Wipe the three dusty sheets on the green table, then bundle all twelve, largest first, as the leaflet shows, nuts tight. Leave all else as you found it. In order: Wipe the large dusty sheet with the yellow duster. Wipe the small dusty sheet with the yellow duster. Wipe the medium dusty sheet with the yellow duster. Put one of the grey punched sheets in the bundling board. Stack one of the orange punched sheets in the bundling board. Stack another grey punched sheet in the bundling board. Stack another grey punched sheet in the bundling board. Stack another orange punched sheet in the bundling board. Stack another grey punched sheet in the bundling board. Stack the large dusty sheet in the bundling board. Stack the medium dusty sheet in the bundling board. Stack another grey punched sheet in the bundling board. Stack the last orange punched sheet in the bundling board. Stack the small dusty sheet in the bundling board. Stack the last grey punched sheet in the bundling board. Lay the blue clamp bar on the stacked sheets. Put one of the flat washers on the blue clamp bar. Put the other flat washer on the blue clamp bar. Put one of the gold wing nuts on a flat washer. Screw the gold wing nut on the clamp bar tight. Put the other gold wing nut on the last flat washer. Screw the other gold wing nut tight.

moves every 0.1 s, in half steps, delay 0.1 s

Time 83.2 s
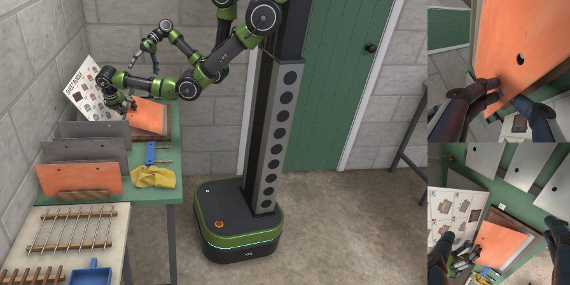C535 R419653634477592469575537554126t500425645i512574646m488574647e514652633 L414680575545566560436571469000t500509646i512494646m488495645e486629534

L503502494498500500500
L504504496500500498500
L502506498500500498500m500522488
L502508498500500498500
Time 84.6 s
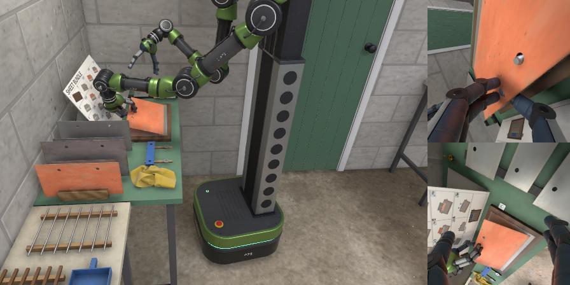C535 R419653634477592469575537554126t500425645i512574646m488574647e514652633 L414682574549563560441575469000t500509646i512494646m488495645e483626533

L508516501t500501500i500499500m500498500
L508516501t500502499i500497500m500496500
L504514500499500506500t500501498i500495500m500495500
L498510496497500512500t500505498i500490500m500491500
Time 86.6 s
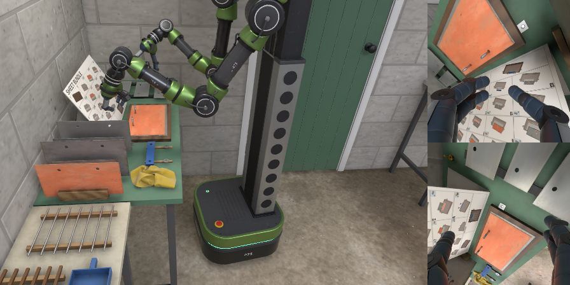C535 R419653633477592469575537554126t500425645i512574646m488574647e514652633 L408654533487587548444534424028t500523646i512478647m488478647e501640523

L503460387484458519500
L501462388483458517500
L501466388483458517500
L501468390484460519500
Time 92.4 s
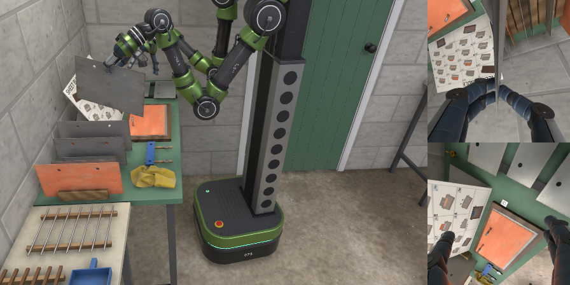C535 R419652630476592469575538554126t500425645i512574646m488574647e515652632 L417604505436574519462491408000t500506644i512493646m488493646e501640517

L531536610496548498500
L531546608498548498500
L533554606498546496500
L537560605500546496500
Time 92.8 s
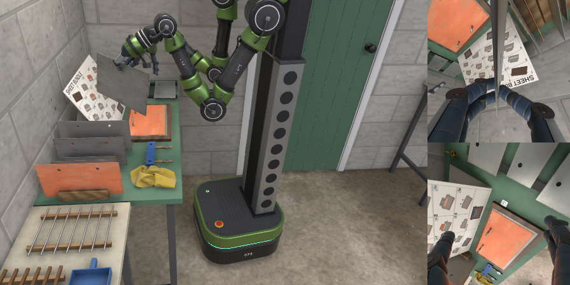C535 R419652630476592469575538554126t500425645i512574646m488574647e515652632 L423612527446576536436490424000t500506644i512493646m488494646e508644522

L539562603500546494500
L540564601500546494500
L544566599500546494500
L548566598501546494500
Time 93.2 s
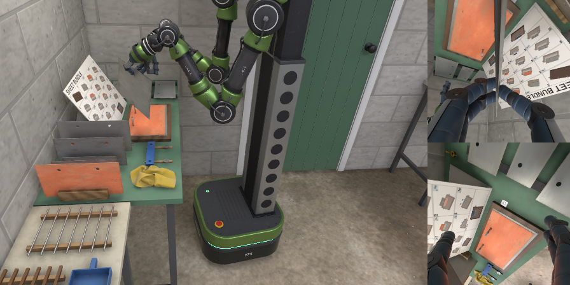C535 R419652630476592469575538554126t500425645i512574646m488574647e515652632 L430623545460578548417492444000t500506644i512493646m488494646e519648525

L554564596503544494500
L558560596503544492500
L562558593503544492500
L562558589503544492500t500471481m500525486
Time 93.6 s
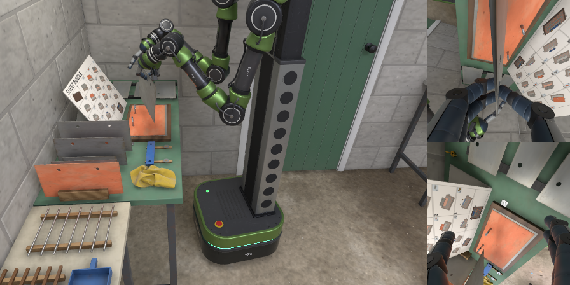C535 R419652630476592469575538554126t500425645i512574646m488574647e515652632 L437633560475579556406495465000t500506644i512493646m488494646e529651527

L550566574503534494500
L535574555502524496500
L519574535
L510568519
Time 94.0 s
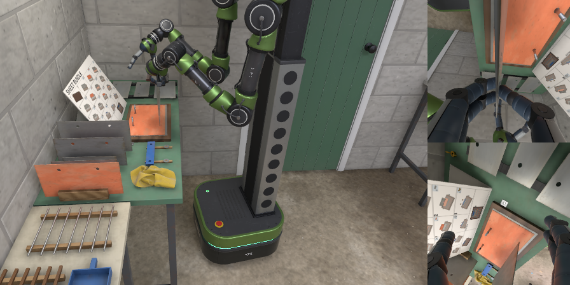C535 R419652630476592469575538554126t500425645i512574646m488574647e515652632 L447647575492579561401500487000t500506644i512493646m488494646e537652527

L505546510
hold
hold
hold
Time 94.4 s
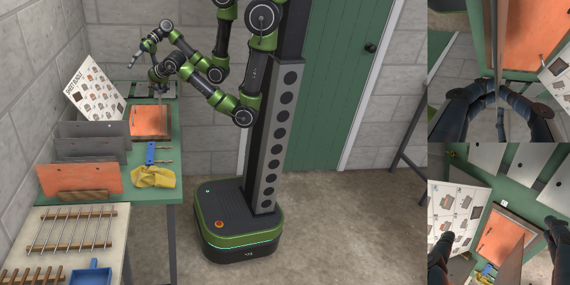C535 R419652630476592469575538554126t500425645i512574646m488574647e515652632 L447655577493579561401500488000t500506644i512493646m488493646e542652526

hold
L500504498502510496500
L494510497501516492500
L480514496503516482500
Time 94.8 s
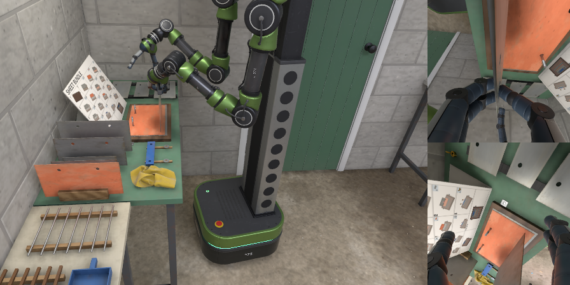C535 R419652630476592469575538554126t500425645i512574646m488574647e515652632 L447656577495579561400501491000t500506644i512493646m488494646e542652526

L465512495502510474500
L449508494503502466500
L439508493503496460500
L433516491501490458500
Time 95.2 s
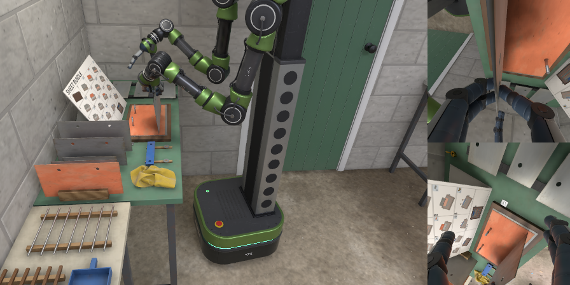C535 R419652630476592469575538554126t500425645i512574646m488574647e515652632 L441658577511577562402518496000t500506644i512493646m488494646e530651528

L431522492501488458500
L433530493497486458500
L435538493495486458500
L437546495493484460500
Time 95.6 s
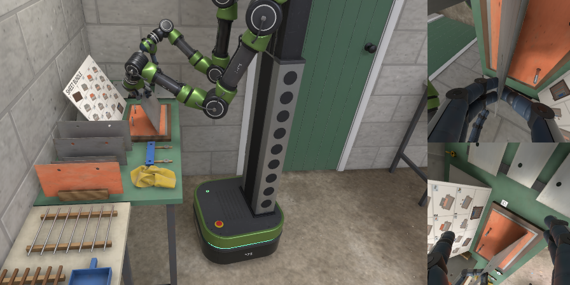C535 R419652630476592469575538554126t500425645i512574646m488574647e515652632 L429662575527572564410542489000t500506644i512493646m488494646e512645530

L441554495489484461500
L446560496487482463500
L452562496483484465500
L462558497484486471500
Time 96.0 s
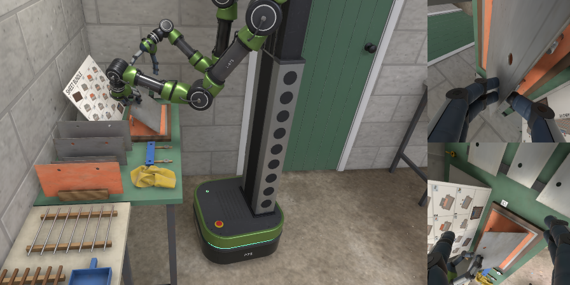C535 R419652630476592469575538554126t500425645i512574646m488574647e515652632 L418671575538568563425562479000t500507645i512494646m488495645e497637531

L472550498484490477500
L484532499489494487500
Lt500468478m500523486
hold
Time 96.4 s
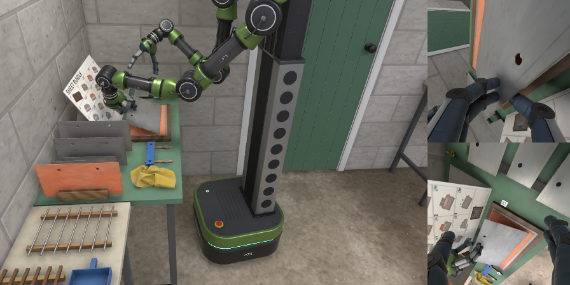C535 R419652630476592469575538554126t500425645i512574646m488574647e515652632 L414679574544567560435570470000t500508646i512494646m488495645e486629533

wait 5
L502500500
hold
Lt500467477i500526485m500522487
hold
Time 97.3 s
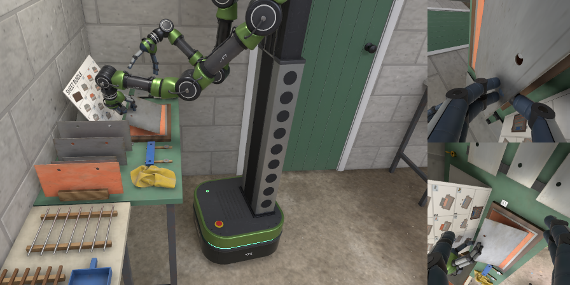C535 R419652630476592469575538554126t500425645i512574646m488574647e515652632 L413680574545567559436570470000t500509646i512494646m488495645e485629534

hold
L504502498500498502500
L504502496500496500500
L506506496
L504508496500498498500
L504510498500500496500
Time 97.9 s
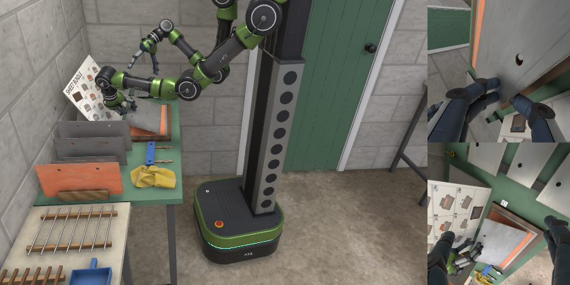C535 R419652630476592469575538554126t500425645i512574646m488574647e515652632 L414680574545566560437571469000t500509646i512494646m488495645e485629533

L502510498500500496500
L504510498500500496500
L504508498500498496500
hold
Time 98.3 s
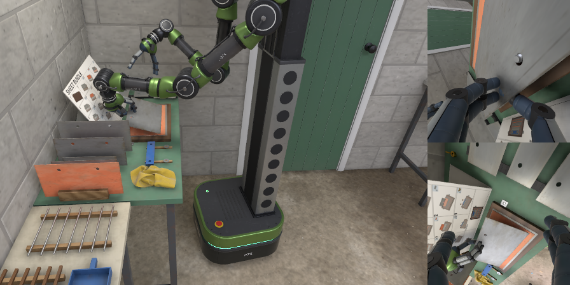C535 R419652630476592469575538554126t500425645i512574646m488574647e515652632 L413681574548564561440574469000t500509646i512494646m488495645e483627533

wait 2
Li500525486m500521488
L504500500
hold
L506504500t500481490i500513494m500511495
L506510501t500501500i500501500m500501500
L508516501t500501500i500499500m500498500
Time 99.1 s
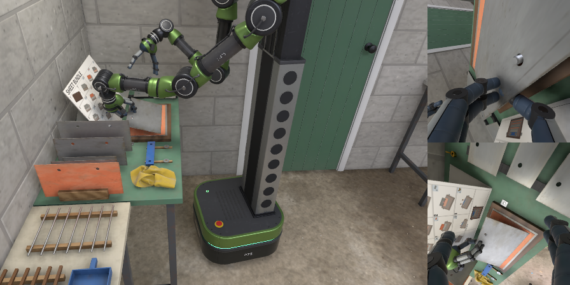C535 R419652630476592469575538554126t500425645i512574646m488574647e515652632 L414682574548563561442575469000t500509646i512494646m488495645e482626533

L508516503t500502499i500497500m500496500
L506512501499500506500t500501499i500495500m500495500
L500508498499500512500t500505499i500491501m500491501
L490504495498500520500t500510498i500487500m500487501
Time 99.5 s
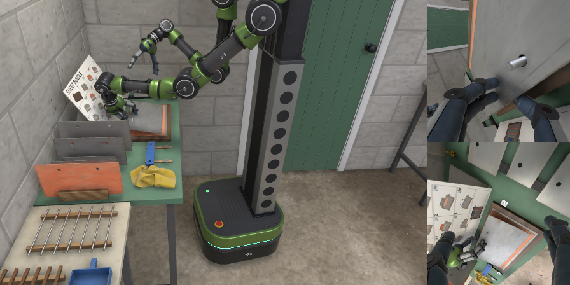C535 R419652630476592469575538554126t500425645i512574646m488574647e515652632 L414686574548564561441574469006t500515647i512492646m488492645e484627533

L481502492496500528500t500510498i500489501
L481486490496500528500t500507498m500492501
L485460491498500522500
L491430487497496516500
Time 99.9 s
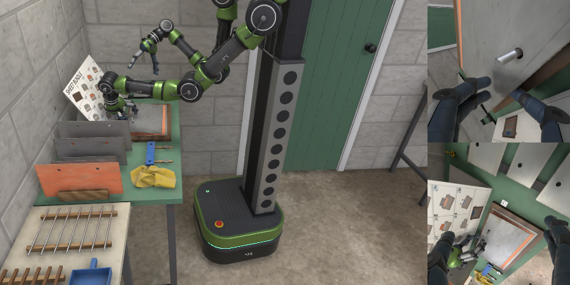C535 R419652630476592469575538554126t500425645i512574646m488574647e515652632 L412686573539571559431565468029t500526645i512480647m488480646e488631533

L494406478495488512500t500497500i500499500
L497410462493478511500t500496501
L498428446489470513500
L497450434487464515500
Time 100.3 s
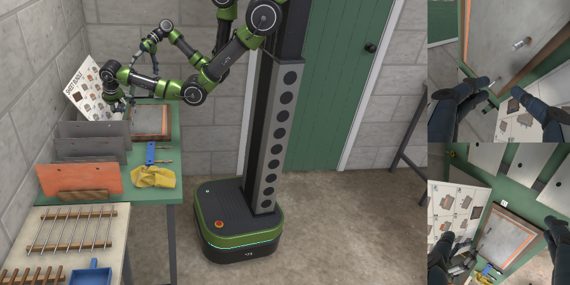C535 R419652630476592469575538554126t500425645i512574646m488574647e515652632 L409673570528575559428558461030t500525645i512478647m488479647e491634532

L494462430487462517500t500499500
L494466430487460517500
L494466430485460517500
L494468430485460517500
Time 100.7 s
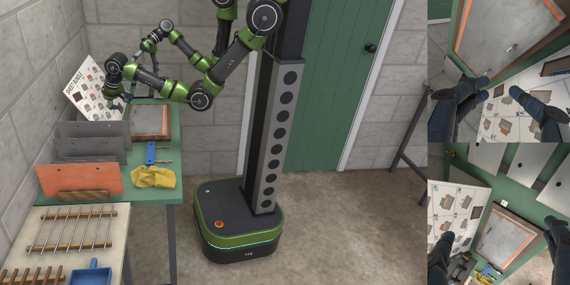C535 R419652630476592469575538554126t500425645i512574646m488574647e515652632 L408665559507581558434547442028t500524646i512478647m488479647e497638529

L494466432485460517500
L494468432485460517500
L494466432485460517500
L494468432485460517500
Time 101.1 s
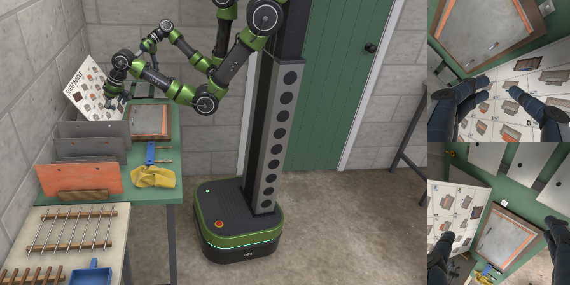C535 R419652630476592469575538554126t500425645i512574646m488574647e515652632 L406660548488585551444536426028t500523645i512478647m488479647e502641527

L492466432485460517500
L492468432485460517500
L492468432485460517500
L493468434485460517500
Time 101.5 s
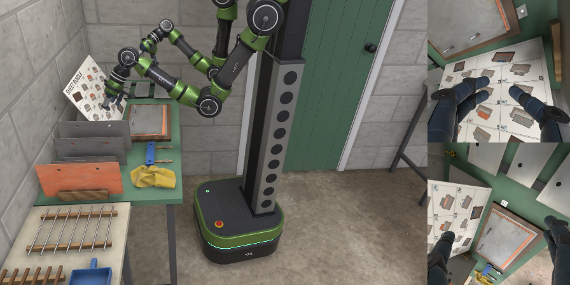C535 R419652630476592469575538554126t500425645i512574646m488574647e515652632 L404654535466587536463523410028t500523645i512478647m488479647e505642526

L493468434485460517500
L493468434485460517500
L493468434485460517500
L493470434485460517500
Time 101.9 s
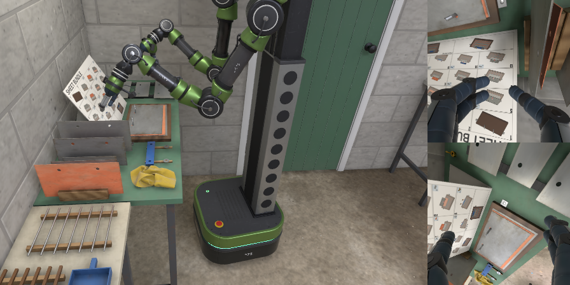C535 R419652630476592469575538554126t500425645i512574646m488574647e515652632 L401649523451585519484512402028t500523645i512478647m488479647e506643526

L493472434485460517500
L493492444487466515500
L497526462491476511500
L501542482
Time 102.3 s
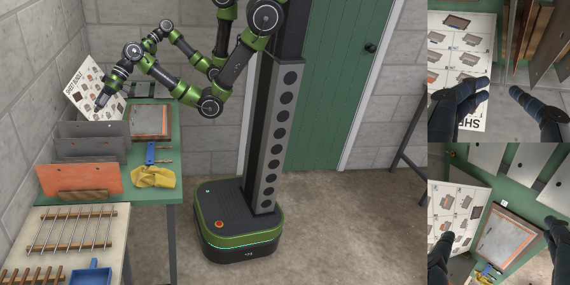C535 R419652630476592469575538554126t500425645i512574646m488574647e515652632 L399645511440580500506504400028t500523645i512478647m488479647e506643526

L501532494
hold
L502502500
hold
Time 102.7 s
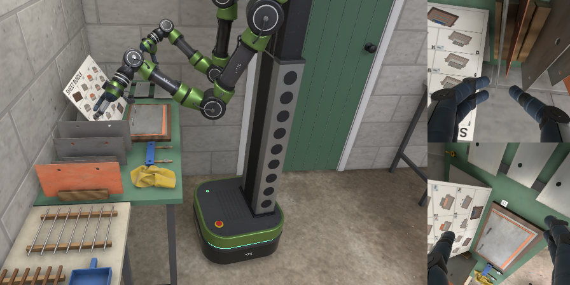C535 R419652630476592469575538554126t500425645i512574646m488574647e515652632 L399650509438579495511502401028t500523645i512478647m488479647e509644526

hold
L496516498t500495500i500506500m500505500
L488532499
L480546498t500495500m500505500
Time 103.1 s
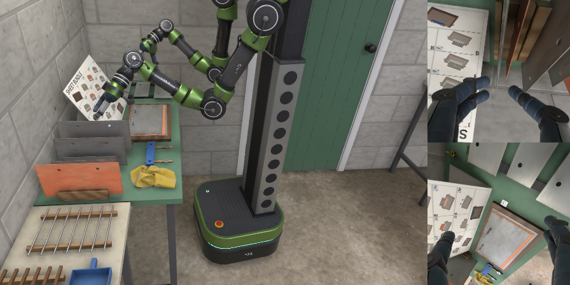C535 R419652630476592469575538554126t500425645i512574646m488574647e515652632 L399652509438579495511502401024t500521645i512480647m488480647e509644526

L478548498t500497499i500503499m500503499
L478548498t500490496i500508497m500508497
L482544497t500497499i500503499m500503499
L488528497t500493497i500506498m500506498
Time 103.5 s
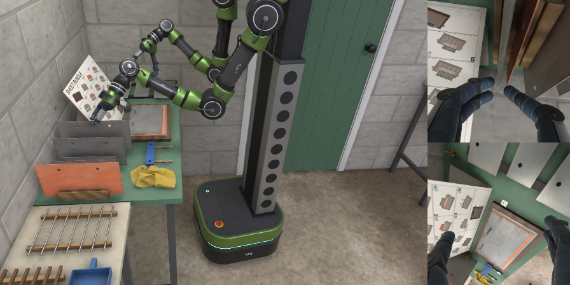C535 R419652630476592469575538554126t500425645i512574646m488574647e515652632 L394660509439579495511502401010t500514643i512487645m488487645e509644526

L496514498t500490496i500509497m500509497
Lt500502501i500499501m500498501
Lt500507504i500494503m500494503
Lt500509505i500492503m500492503
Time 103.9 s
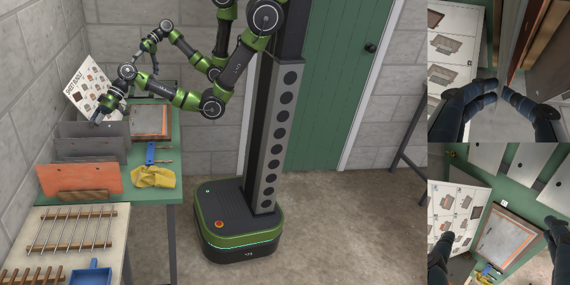C535 R419652630476592469575538554126t500425645i512574646m488574647e515652632 L393663509438579495511502401000t500509642i512491644m488492644e508644526

Lt500504502i500496501m500496501
Lt500496500i500505500m500505500
Lt500494500i500506500m500505500
Lm500505500
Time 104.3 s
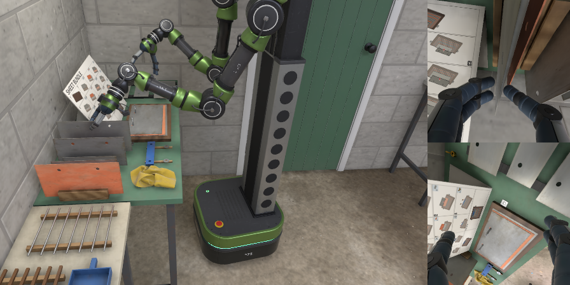C535 R419652630476592469575538554126t500425645i512574646m488574647e515652632 L393663509438579495511502401010t500514646i512487647m488487647e508644526

Lt500495500i500506500m500505500
Lt500494500i500506500m500505500
Lm500505500
Lt500494497i500506497m500505498
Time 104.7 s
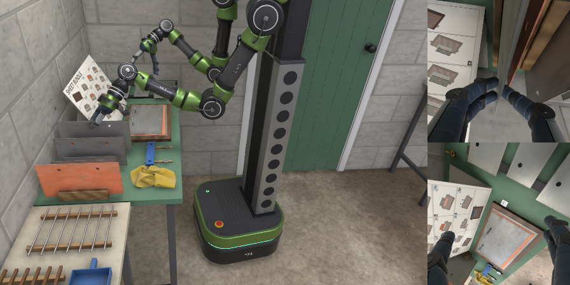C535 R419652630476592469575538554126t500425645i512574646m488574647e515652632 L393663509438579495511502401000t500509646i512492648m488492647e508644526

Lt500481488i500516491m500514492
L502484498t500471479i500524485m500523486
L502458498t500469478i500526484m500524485
L504426500m500524486
L510402501i500526484
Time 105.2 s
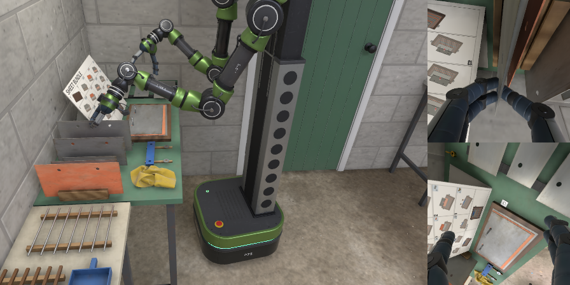C535 R419652630476592469575538554126t500425645i512574646m488574647e515652632 L393662509439579495511502401000t500506644i512493646m488494646e508644526

L532392501502500500500
L562394501506500500500
L588402499510500501500
L606410495512502503500
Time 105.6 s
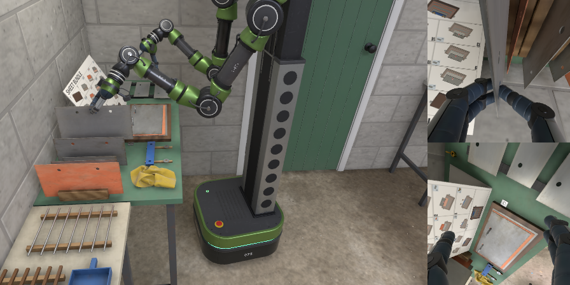C535 R419652630476592469575538554126t500425645i512574646m488574647e515652632 L397645509439579496511503401000t500506644i512494646m488494646e505642526

L614420491512508503500
L619430482514516503500
L608450477512528505500
L590472476511536507500
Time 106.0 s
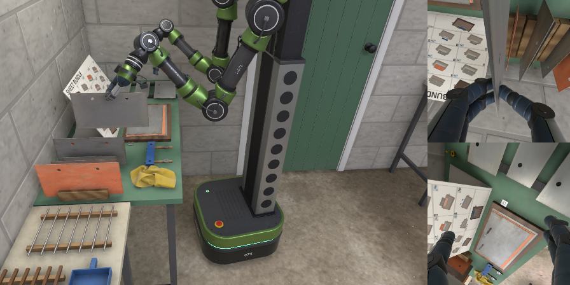C535 R419652630476592469575538554126t500425645i512574646m488574647e515652632 L415631508437578504507511401000t500506644i512494646m488494646e512645524

L565496487507544507500
L546512498503546508500
L531520511501546508500
L522524524499546508500t500471480i500527484m500525485
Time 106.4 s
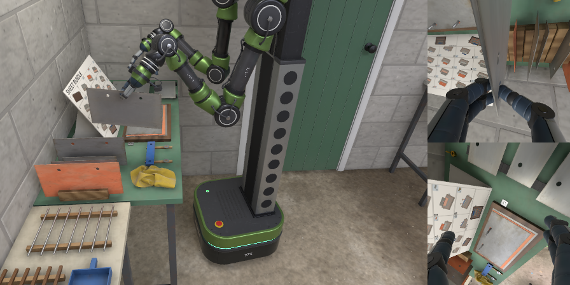C535 R419652630476592469575538554126t500425645i512574646m488574647e515652632 L428629505438575523483515403000t500506644i512494646m488494646e522649520

L519526537497546506500
L516526545497546506500
L517526555495548506500
L515524563495548506500
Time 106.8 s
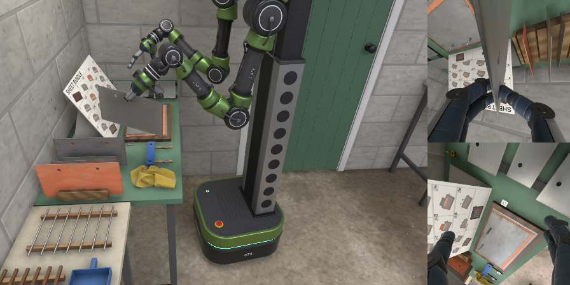C535 R419652630476592469575538554126t500425645i512574646m488574647e515652632 L431634511443573538457513411000t500506644i512494646m488494646e531651520

L516522571495548506500
L517518579494546504500
L519518587494546504500
L522516593494546504500
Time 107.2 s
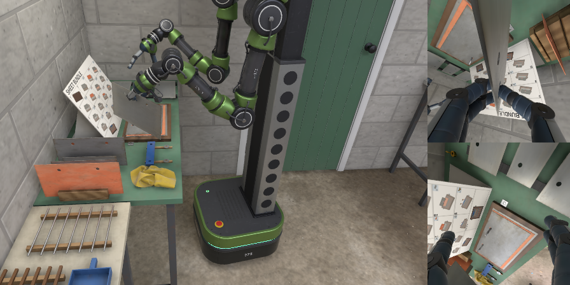C535 R419652630476592469575538554126t500425645i512574646m488574647e515652632 L433639523454573550433508426000t500506644i512494646m488494646e536652522

L522514599494546504500
L525510606492546503500
L528508614492546503500
L528504620492548503500
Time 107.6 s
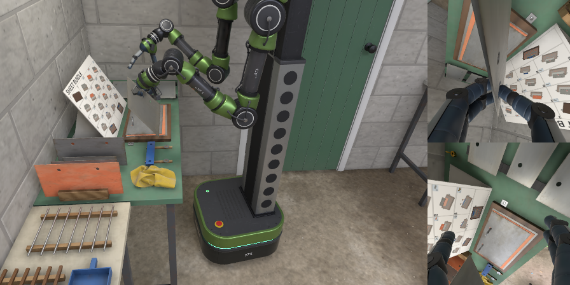C535 R419652630476592469575538554126t500425645i512574646m488574647e515652632 L437642540467575558415504447000t500506644i512494646m488494646e539652523

L530504624494548502500
L530502626494548500500t500472481
L528514616494542500500
L522534597496532500500
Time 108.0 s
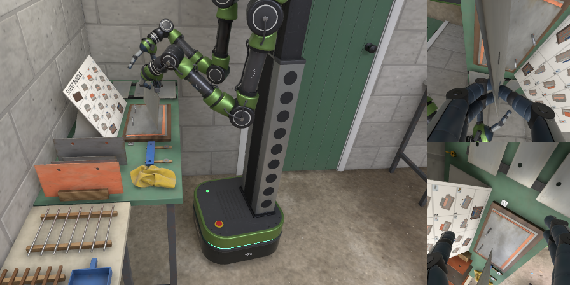C535 R419652630476592469575538554126t500425645i512574646m488574647e515652632 L441644559481577561405501469000t500506644i512494646m488494646e537652525

L514554569496522502500
L509566541
L506556520
L502534506502500500500
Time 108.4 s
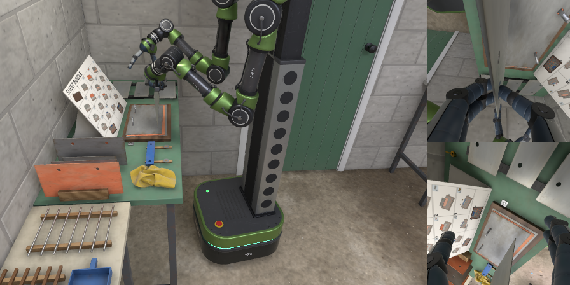C535 R419652630476592469575538554126t500425645i512574646m488574647e515652632 L445651575493579561401500488000t500506644i512494646m488494646e539652526

hold
hold
hold
hold
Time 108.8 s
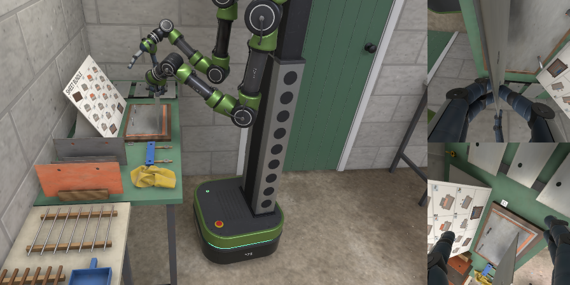C535 R419652630476592469575538554126t500425645i512574646m488574647e515652632 L445657577493579561401500489000t500506644i512494646m488494646e541652526

L500500500500506496500
L496506500499514488500
L486512499500518478500
L474512500502516472500
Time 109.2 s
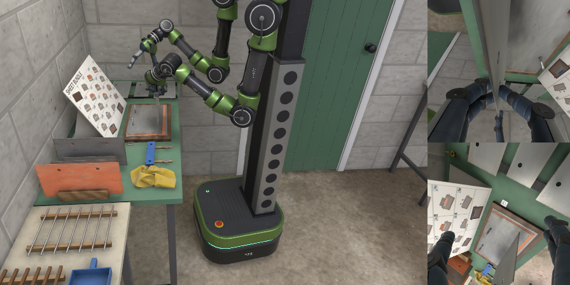C535 R419652630476592469575538554126t500425645i512574646m488574647e515652632 L445658577497579561400503492000t500506644i512494646m488494646e539652526

L460512497503508466500
L447508494503500462500
L441512491501492458500
L437520491501488458500
